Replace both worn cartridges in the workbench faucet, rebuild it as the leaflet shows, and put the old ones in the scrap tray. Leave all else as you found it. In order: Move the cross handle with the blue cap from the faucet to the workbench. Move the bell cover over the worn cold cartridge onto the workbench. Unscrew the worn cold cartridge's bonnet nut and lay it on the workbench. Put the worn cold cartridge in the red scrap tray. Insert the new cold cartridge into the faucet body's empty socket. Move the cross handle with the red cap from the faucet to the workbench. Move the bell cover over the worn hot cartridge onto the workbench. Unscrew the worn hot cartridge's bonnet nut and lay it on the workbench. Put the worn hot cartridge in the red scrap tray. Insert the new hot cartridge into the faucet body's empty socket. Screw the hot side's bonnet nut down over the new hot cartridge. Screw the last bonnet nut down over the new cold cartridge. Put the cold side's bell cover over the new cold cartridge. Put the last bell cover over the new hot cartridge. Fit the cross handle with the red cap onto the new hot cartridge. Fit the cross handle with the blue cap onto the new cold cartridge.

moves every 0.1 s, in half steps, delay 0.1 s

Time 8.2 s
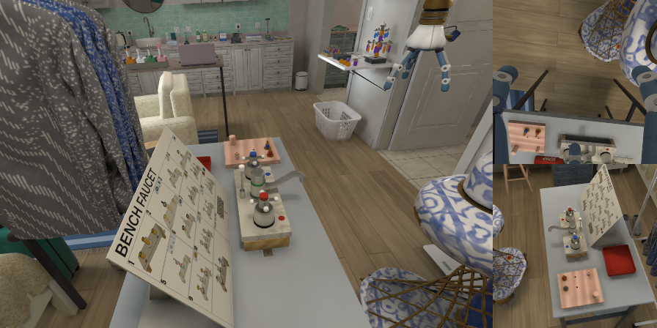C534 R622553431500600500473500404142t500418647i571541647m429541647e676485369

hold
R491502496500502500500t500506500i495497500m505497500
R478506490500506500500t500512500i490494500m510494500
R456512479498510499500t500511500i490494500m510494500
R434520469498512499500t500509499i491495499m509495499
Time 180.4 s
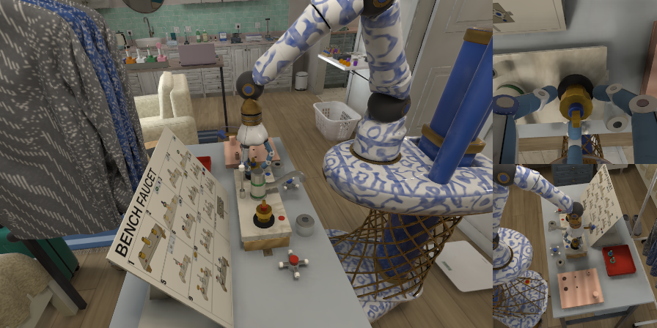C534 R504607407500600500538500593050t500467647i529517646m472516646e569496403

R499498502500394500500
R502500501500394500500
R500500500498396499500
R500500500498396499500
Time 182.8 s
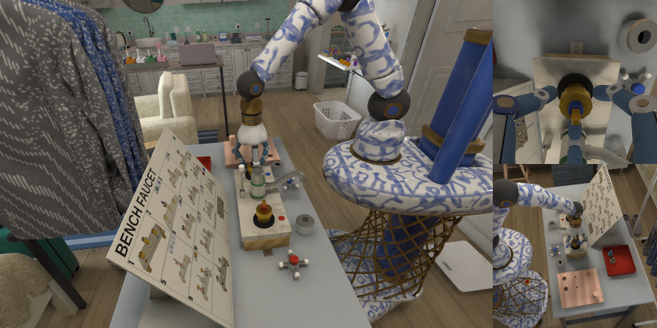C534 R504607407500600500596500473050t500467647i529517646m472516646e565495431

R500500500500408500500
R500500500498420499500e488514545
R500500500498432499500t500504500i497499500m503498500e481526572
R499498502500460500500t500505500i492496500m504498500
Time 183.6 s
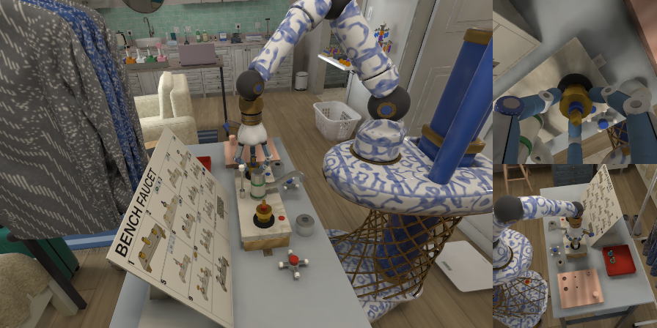C534 R504607408500600500586500551038t500474647i524514647m476514646e561500445

Rt500503499i494497498m503498499
R500500500500514500500t500506497i488493496m507495497e499504509
R500500500500554500500t500509496i485492494m510494495e499502504
R500500500500592500500i487493495
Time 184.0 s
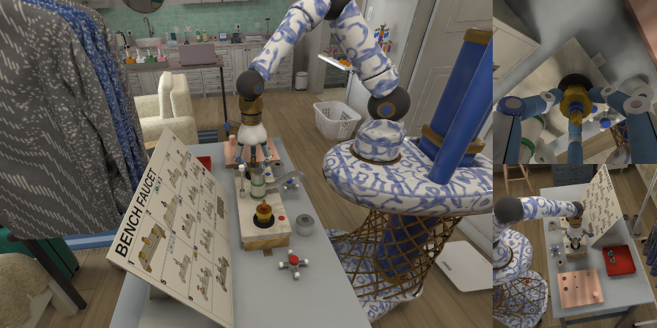C534 R504607408500600500591500542035t500475646i523513646m478513646e561500446

R501500498500606500500t500509496i486493494m511494495
R501500498500606500500t500510496i484492494m512493495
R501500498500608500500t500512495i482491492m513492494
R501500498500608500500
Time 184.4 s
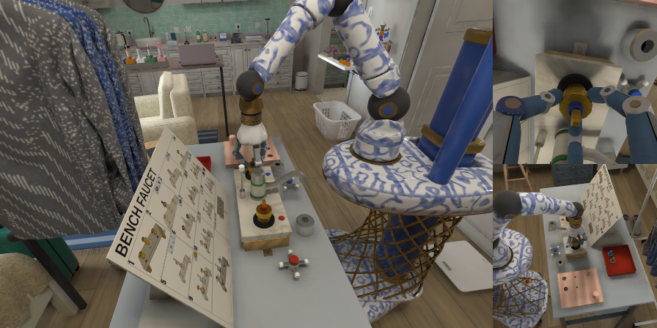C534 R504607408500600500597500475035t500475646i523513646m479513646e562498441

R501500498500608500500
R501500498500610500500
R501500498501608498500
R501500498501608498500
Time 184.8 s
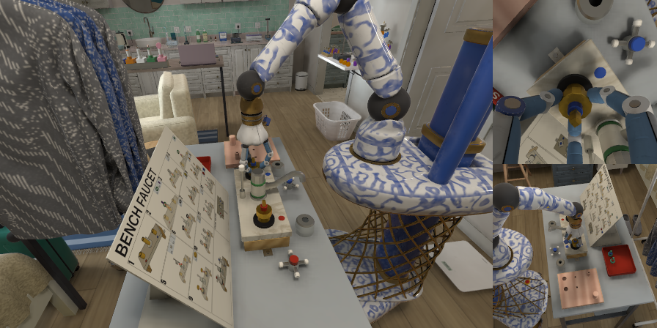C534 R504607408500600500547500412034t500475646i523512646m479512645e564496435

R501500498500608500500
R501500498500608500500
R501500498500608500500t500513495i484493493
R500500497500610500500
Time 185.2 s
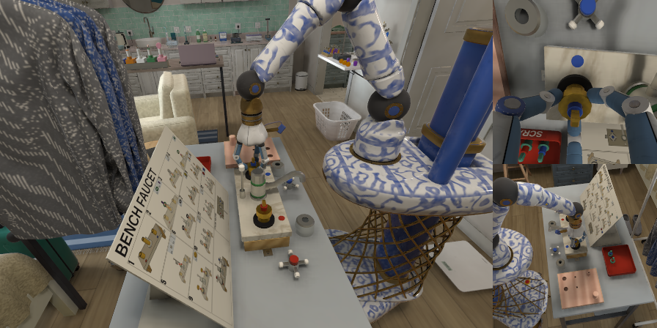C534 R504607408500600500458500409034t500475646i522512646m478512645e565495429

R500500497500608500500
R500500497500608500500
R500500497500608500500
R500500497500608500500
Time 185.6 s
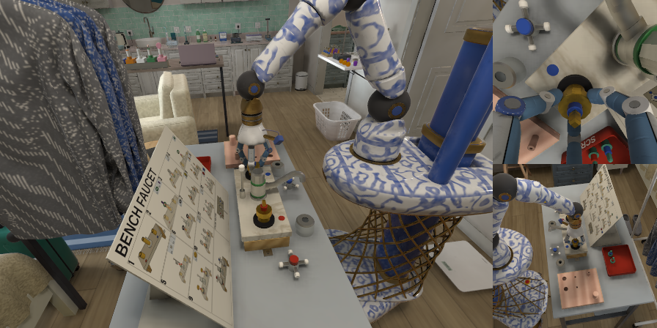C534 R504607408500600500408500460034t500475646i522512646m478512646e566494425

R500500497500608500500
R500500497500608500500
R500500497500606500500i485491494m516494494
R498500499500608500500
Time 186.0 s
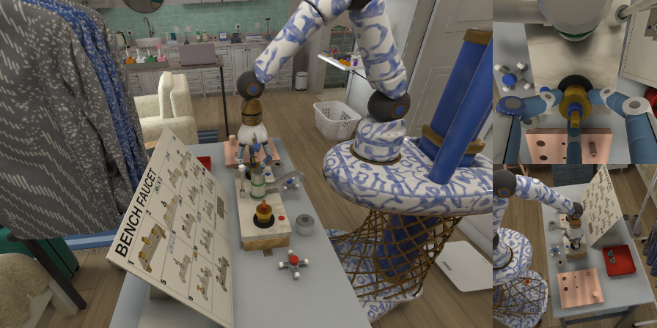C534 R504607408500600500412500548034t500475646i521513646m477512646e567494420

R498500499500608500500
R498500499500608500500
R498500499501610498500
R498500499501606498500
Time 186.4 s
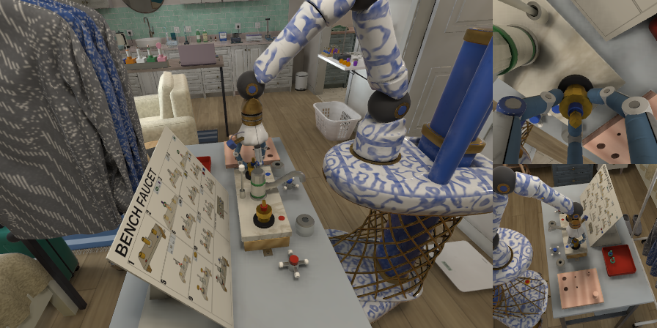C534 R504607408500600500467500594034t500476646i522513646m478513646e568494416

R500500500500608500500i484490492m515492493
R500500500500608500500
R500500500500608500500
R500500500501606498500
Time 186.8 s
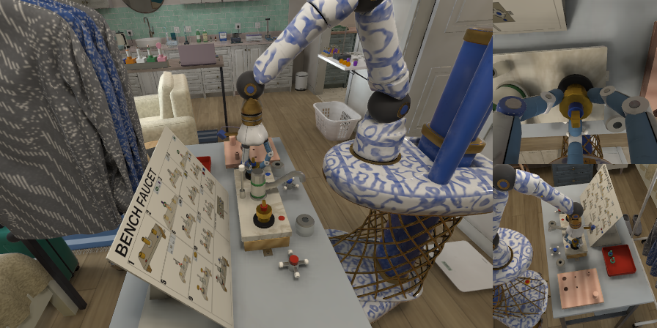C534 R504607407500600499555500583034t500476646i523513646m478513646e568495411

R500500500501608498500
R500500500501606498500
R501500498500592500500e504508463
R503502500501582498500e506518436
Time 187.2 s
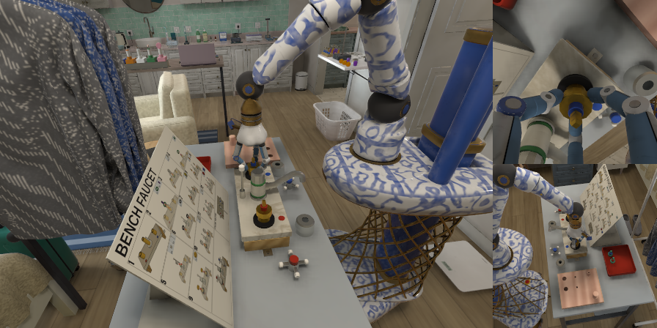C534 R504607408500600500596500528034t500476646i523512646m479513646e568496406

R503502500501562498500e505528423
R500500500500530500500i483492493m513492494
hold
R500500500500500500500
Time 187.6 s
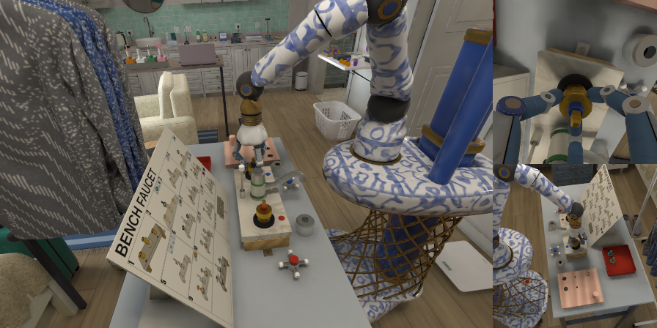C534 R504607408500600500599500483034t500475646i523512646m479513645e570500394

Rt500508497i488495496m508495497
hold
R501500498500498500500t500505498i493497497m505497498e500504493
R503502500500496500500t500501500i499499500m501500500e501504488
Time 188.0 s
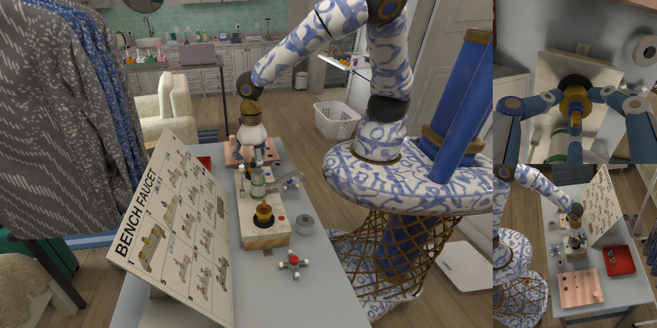C534 R503607408500600500599500483035t500475646i523513646m479513646e570500394

R501500498500496500500t500499500i501500500m499500500e500504493
R500500500500494500500t500499500i501501500m499501500e500502497
R500502500500490500500t500498500i501501500m498501500
R500502500500486500500t500498500i502501500m498502500
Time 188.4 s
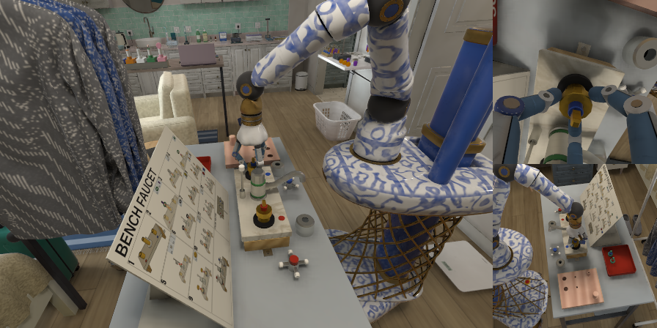C534 R504607407500600500599500487039t500473647i525514647m477513646e570500392

R502500501500466500500t500494500i504503500m496503500
R502498501500430500500t500495500m496502500
R500498500499404502500i502502500
R500500500499394502500
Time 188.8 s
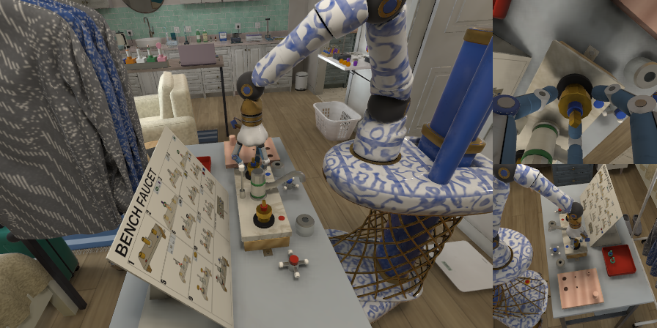C534 R504608407500600500597500526048t500468647i528516647m473516646e570499395

R500500500500394500500m499501501
R500498500500396500500
R500498500500394500500
R500500500500394500500
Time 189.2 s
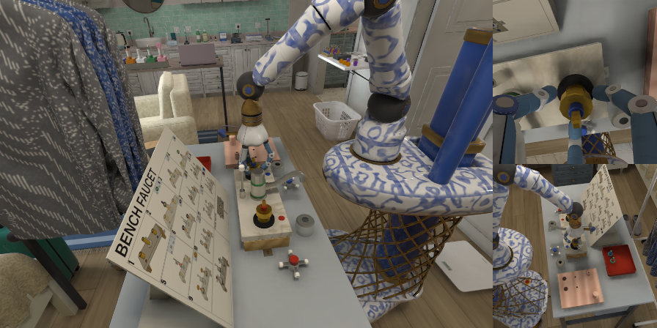C534 R504608407500600500548500587050t500467647i529516647m472517647e569497401

R499500502497394500500
R499500502498394499500
R500498500500396500500
R501498498499394502500
